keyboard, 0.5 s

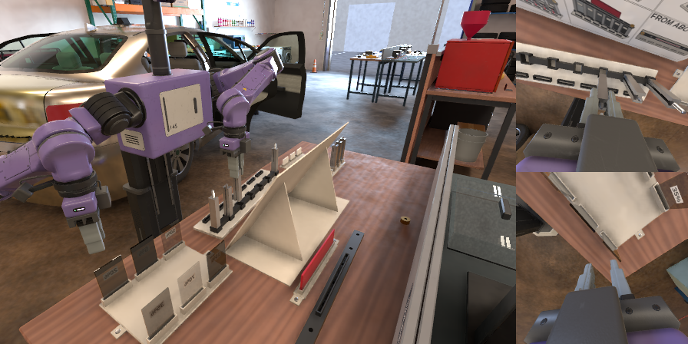R -338 388 457, 0 100 0, 43 0 -90, 30. L -69 396 786, 0 100 0, -46 1 -89, 17. Base. Camera 537, 0 45 89, 100 1 0

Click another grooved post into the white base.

L> d7 f4 s2 k1 x17
